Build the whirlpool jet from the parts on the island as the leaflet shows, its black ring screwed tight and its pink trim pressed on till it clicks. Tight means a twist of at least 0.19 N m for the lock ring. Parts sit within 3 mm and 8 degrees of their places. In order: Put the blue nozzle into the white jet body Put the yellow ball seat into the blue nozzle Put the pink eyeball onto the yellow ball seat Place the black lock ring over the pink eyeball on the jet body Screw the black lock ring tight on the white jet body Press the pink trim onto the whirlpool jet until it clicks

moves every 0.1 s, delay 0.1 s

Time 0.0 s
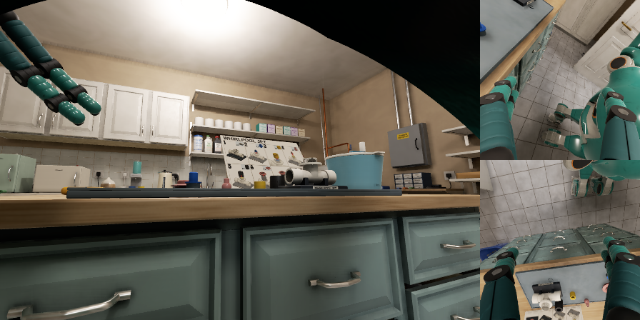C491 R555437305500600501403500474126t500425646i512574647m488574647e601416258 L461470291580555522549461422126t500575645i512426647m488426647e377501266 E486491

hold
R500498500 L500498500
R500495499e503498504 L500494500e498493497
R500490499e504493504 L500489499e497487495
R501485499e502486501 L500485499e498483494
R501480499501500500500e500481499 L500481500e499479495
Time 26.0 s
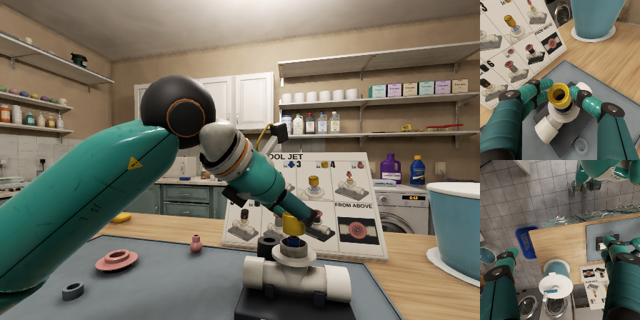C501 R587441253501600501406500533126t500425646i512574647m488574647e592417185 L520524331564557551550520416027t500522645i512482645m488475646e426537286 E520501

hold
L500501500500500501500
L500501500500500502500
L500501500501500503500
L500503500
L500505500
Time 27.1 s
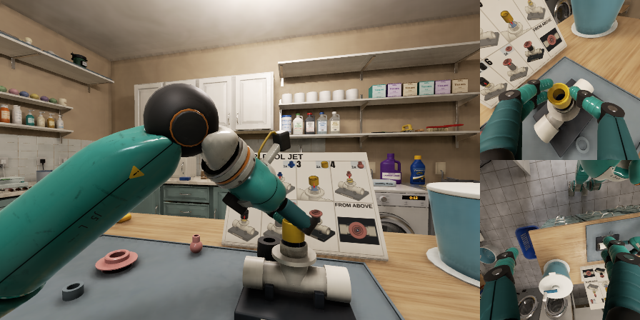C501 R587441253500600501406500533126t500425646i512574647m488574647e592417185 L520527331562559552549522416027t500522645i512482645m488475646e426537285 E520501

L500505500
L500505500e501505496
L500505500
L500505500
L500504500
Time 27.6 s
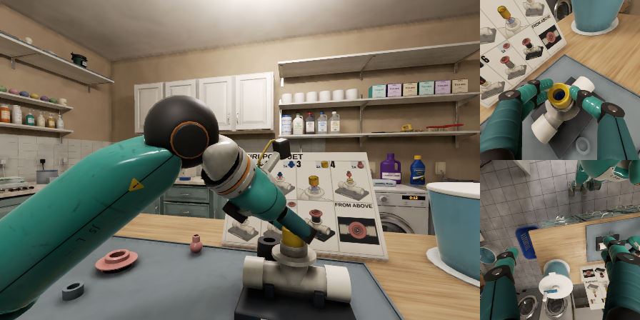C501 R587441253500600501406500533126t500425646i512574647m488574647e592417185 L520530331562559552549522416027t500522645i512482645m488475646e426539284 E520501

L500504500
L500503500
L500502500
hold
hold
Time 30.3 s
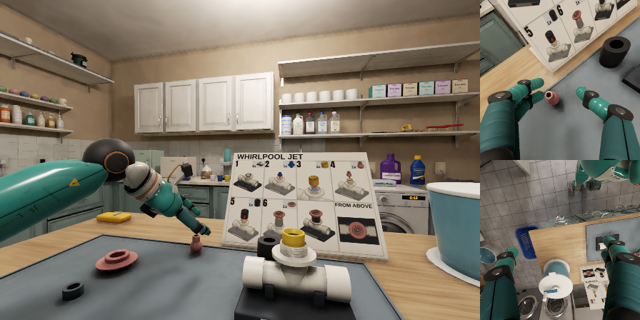C501 R587441253501600501406500533126t500425646i512574647m488574647e592417185 L472541371549563561559528424049t500533645i512468646m488468647e401532282 E520501

L496511517
L499508511
hold
L500502501
hold
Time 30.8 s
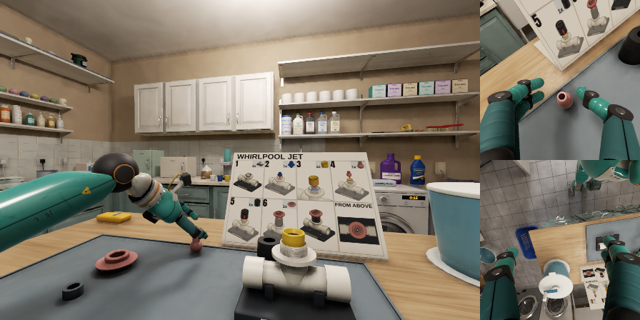C501 R587441253501600501406500533126t500425646i512574647m488574647e592417185 L471545377547563562559529425049t500533645i512468646m488468647e403531283 E520501

hold
L501504500499500500500t500497501i500504500m500504500
L501509500t500496500i500505500m500505500
L501510500t500496500m500505500
L500510500t500495500i500505500m500505500
L500507500t500496500i500504500m500504500
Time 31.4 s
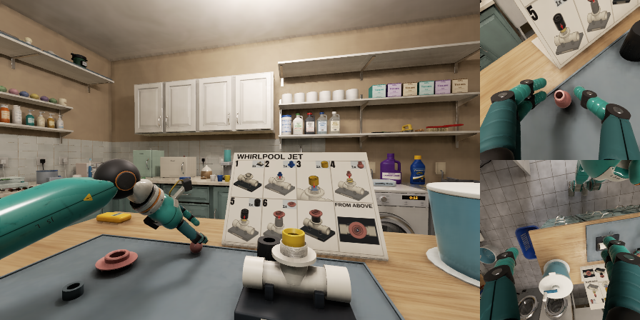C501 R587441253500600501406500533126t500425646i512574647m488574647e592417185 L471549377547563561559529425039t500529645i512472646m488473647e403532282 E520501

L500505500t500495499i500504499m500504499
Lt500498500i500502500m500501500
Lt500494499i500504499m500505499
Lt500501500i500499500m500499500
Lt500501501i500499501m500499501
Lt500498501i500503501m500503501
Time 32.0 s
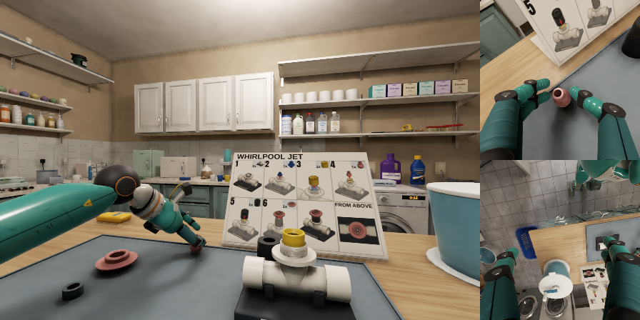C501 R587441253500600501406500533126t500425646i512574647m488574647e592417185 L471551377547563561559529425032t500525645i512476646m488476647e403533282 E520501

Lt500489500i500511500m500511500
Lt500488500i500512500m500513500
Lt500498499i500502499m500502499
Lt500496499i500504499m500504499
Lt500495498m500504498
hold
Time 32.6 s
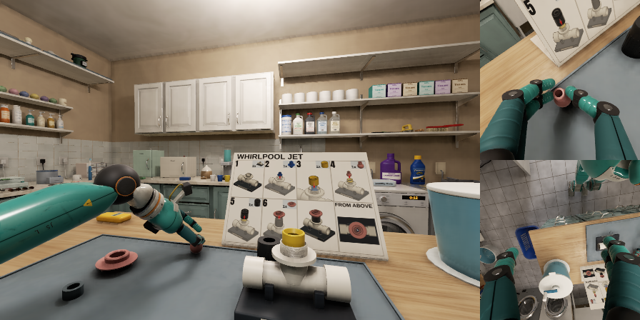C501 R587441253500600501406500533126t500425646i512574647m488574647e592417185 L471551377547563561559529425014t500516645i512485646m488485646e403533282 E520501

Lm500505499
Li500502500
Lm500506498
hold
L500499500
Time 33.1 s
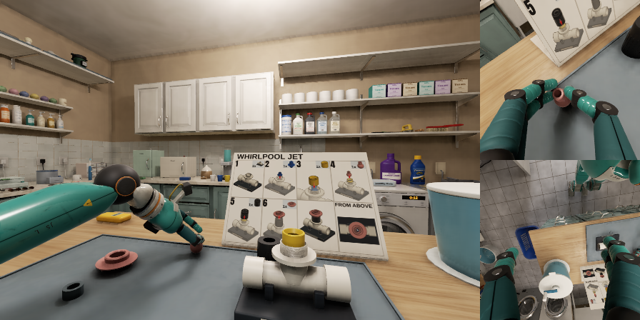C501 R587441253501600501406500533126t500425646i512574647m488574647e592417185 L471551377547563561559529425011t500514645i512489646m488485647e403533282 E520501

L500493500
L501484499
L504474496e501494506
L509468491500502500500e502492507
L520468482500503500500e503493507
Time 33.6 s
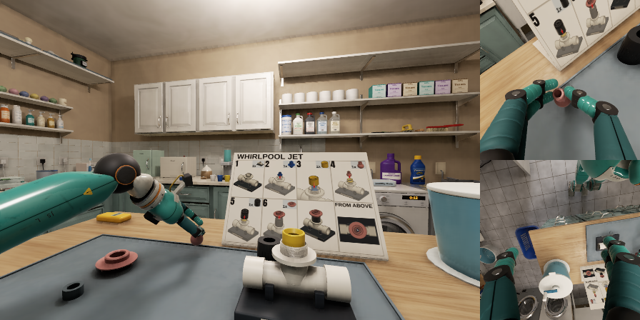C501 R587441253501600501406500533126t500425646i512574647m488574647e592417185 L473542375548563561559529425010t500514645i512489646m488485647e403530284 E520501

L529469474500504500500e507494507
L534476468499505500500e510498507
L537478466500506500500e513499507
L537483465500506500500e515500507
L538480466500506500500e518498508
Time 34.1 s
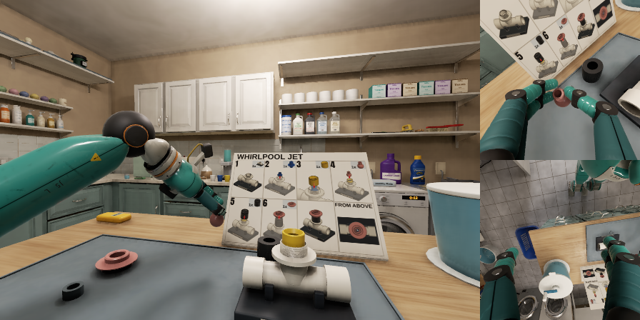C501 R587441253500600501406500533126t500425646i512574647m488574647e592417185 L490528359553563557552529420010t500514645i512489646m488485647e409529288 E520501

L538482466499506500500e521497509
L537482466500506500500e523497509
L536486467500505500500
L535489468500504500500
L529494473500504500500
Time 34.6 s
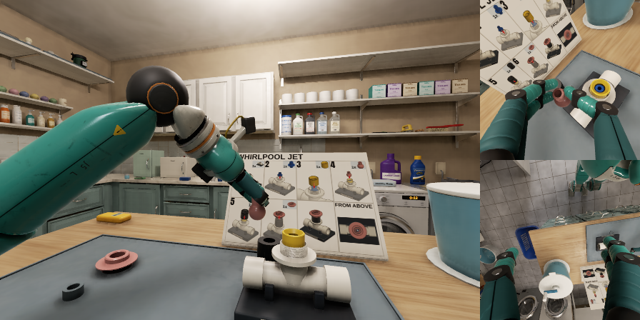C501 R587441253501600501406500533126t500425646i512574647m488574647e592417185 L510519340558563551544529415010t500514645i512489646m488485647e422527293 E520501

L523499478
L516503485
L510505491499501500500e509506497
L504504496
hold
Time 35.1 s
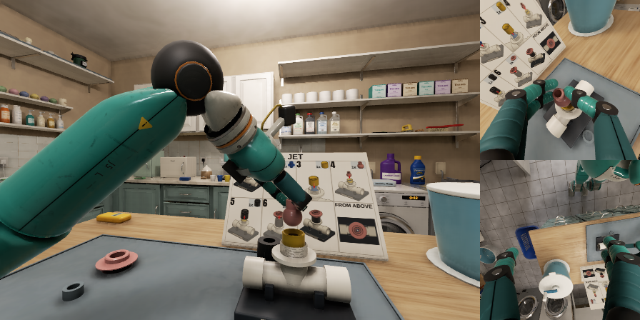C501 R587441253501600501406500533126t500425646i512574647m488574647e592417185 L520519331560563549541528413010t500514645i512489646m488485647e428528293 E520501

L500500500
hold
L500500500501500500500
L501501501501500502500
L501502501501500504500
L501503501
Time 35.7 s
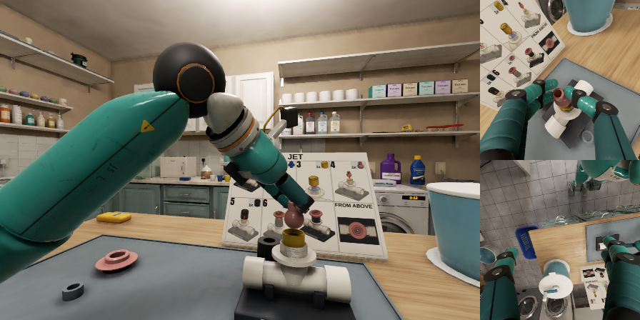C501 R587441253501600501406500533126t500425646i512574647m488574647e592417185 L520520331559564549540530413010t500514645i512489646m488485647e429528293 E520501

L501504500
L500505500
L500504500
L500504500
L500505500
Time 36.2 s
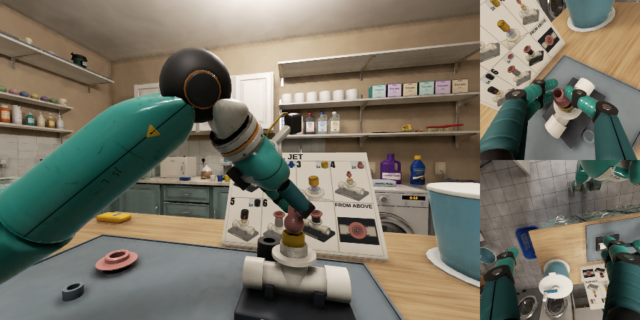C501 R587441253501600501406500533126t500425646i512574647m488574647e592417185 L521522331558565550540531414010t500514645i512489646m488485647e428528293 E520501

L500505500
L500503500
hold
hold
Lt500498500m500503499
Lt500501500m500501500
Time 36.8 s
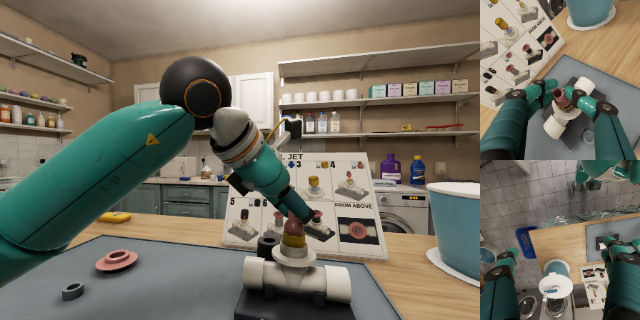C501 R587441253500600501406500533126t500425646i512574647m488574647e592417185 L521523331558565550540531414010t500514645i512489646m488485647e428529292 E520501

L500499500t500502500i500498500m500498500
Lt500503500i500497500m500497500
Lt500504500i500495500m500496500
Lt500508500i500490501m500492500
Lt500516500i500482501m500485500
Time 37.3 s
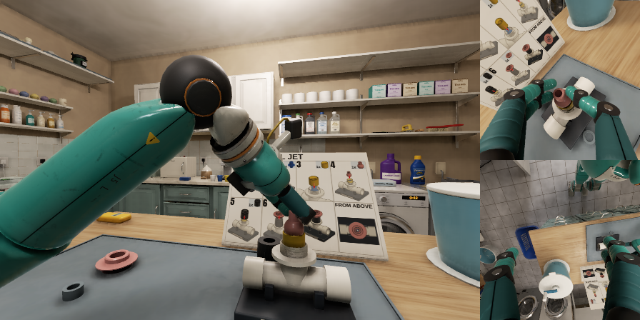C501 R587441253500600501406500533126t500425646i512574647m488574647e592417185 L521523331558565550540531414018t500519645i512485646m488481647e428529292 E520501

L499499500t500522501i500476501m500479500
L498494498t500518500i500480500m500482500
L495487497i500487500
L492478499500501499500t500505500
L489472505499502498500t500502500e497488508
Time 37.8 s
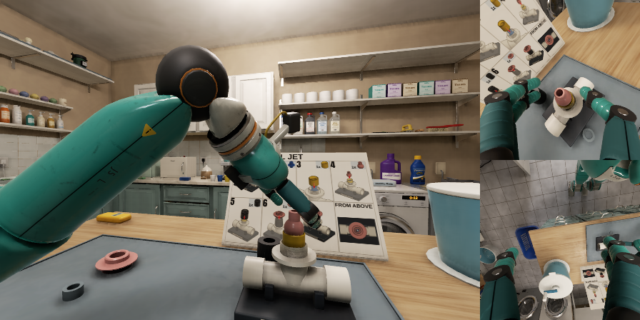C501 R587441253500600501406500533126t500425646i512574647m488574647e592417185 L519519331558565550539531413065t500541645i512460647m488459647e427526294 E520501

L486475520498503497500e494488507
L486486534497504496500e490491504
L489508537497504495500e488502497
L491529533497504495500e487514489
L492542527497504495500e489520485
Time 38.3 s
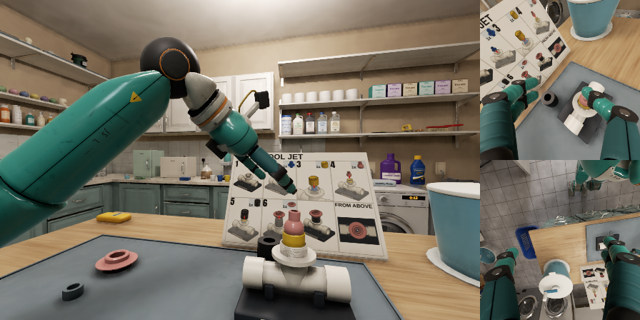C501 R587441253500600501406500533126t500425646i512574647m488574647e592417185 L513515345566563542535524410067t500543646i512459647m488458647e422525294 E520501

L495543523498504495500e492519485
L498544522498504496500e497516488
L501540522498503496500e503512492
L504531520499502497500
L506523518499502498500
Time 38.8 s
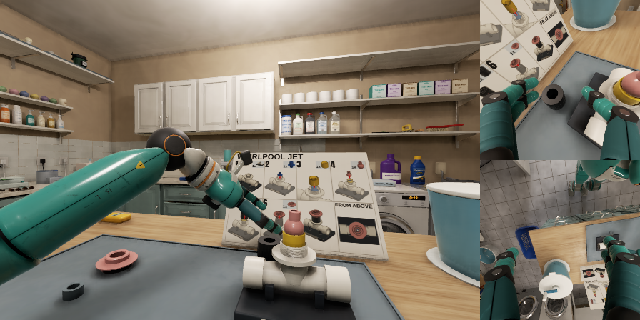C501 R587441253501600501406500533126t500425646i512574647m488574647e592417185 L512537357573558534531517406067t500543646i512459647m488458647e421532289 E520501

L507514513
L506509508
L503504504
hold
hold
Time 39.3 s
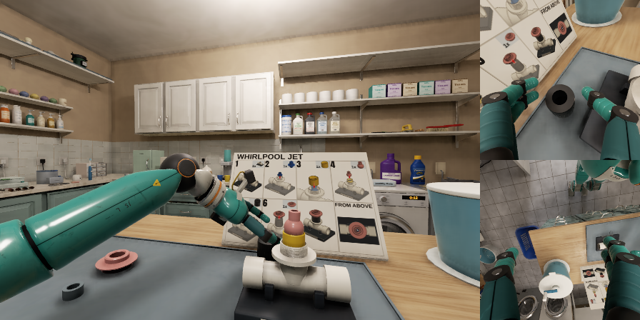C501 R587441253500600501406500533126t500425646i512574647m488574647e592417185 L514543363575558533529516406067t500543646i512459647m488458647e425532290 E520501

L500505500
L500510501499500499500
L500512501
L500510500
L500508500
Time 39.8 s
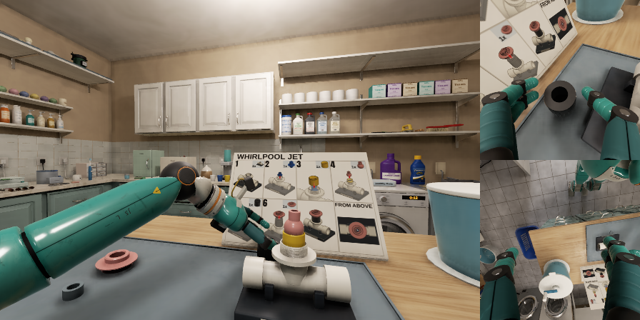C501 R587441253501600501406500533126t500425646i512574647m488574647e592417185 L514547363575557533530515406067t500543646i512459647m488458647e425533288 E520501

L500505500
hold
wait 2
Lt500492500i500508500m500508500
Lt500488500i500512500m500512500
Lt500488500i500512500m500512500
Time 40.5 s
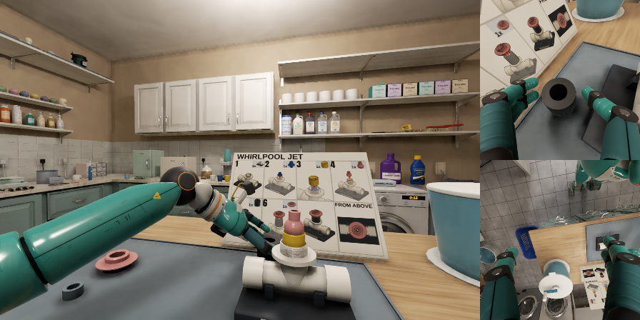C501 R587441253501600501406500533126t500425646i512574647m488574647e592417185 L514548363575557533530515406060t500539646i512462647m488462647e425534288 E520501

Lt500497499i500503499m500503499
Lt500495499i500503499m500504499
Lt500492498i500504499m500506499
hold
Lt500492498i500505499m500509498
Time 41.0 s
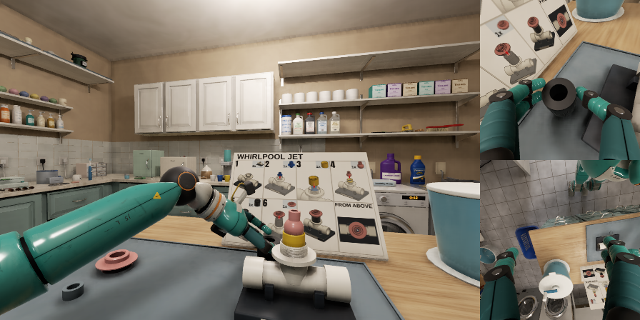C501 R587441253500600501406500533126t500425646i512574647m488574647e592417185 L514548363575557533530515406045t500531645i512472646m488467647e425534288 E520501

Li500504499m500511498
Lt500493499
Li500502500
L500496500t500492499i500502500m500511498
L500489500
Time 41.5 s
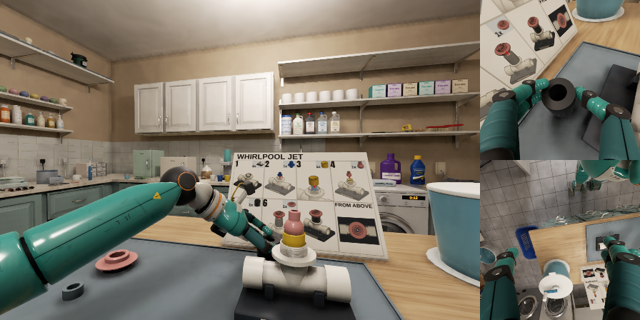C501 R587441253500600501406500533126t500425646i512574647m488574647e592417185 L514548363575557533530515406042t500530645i512475645m488467647e425534288 E520501

L500479498500499500500e501496503
L501469495500498500500
L503461488501496500500
L504456480501493500500
L506455472500491500500e502495504
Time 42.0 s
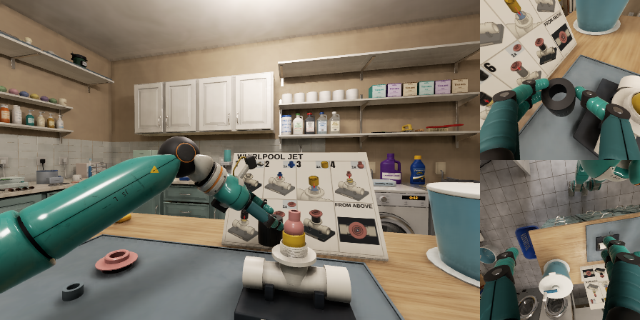C501 R587441253500600501406500533126t500425646i512574647m488574647e592417185 L515530358573557538536516408042t500530645i512475646m488467647e424530291 E520501

L506457468500491500500t500493499i500501500e507496505
L507460466500491500500e510494506
L507464465499491500500t500494499e513492507
L507470467500493500500m500509499e514492506
L506482469500495500500m500508499
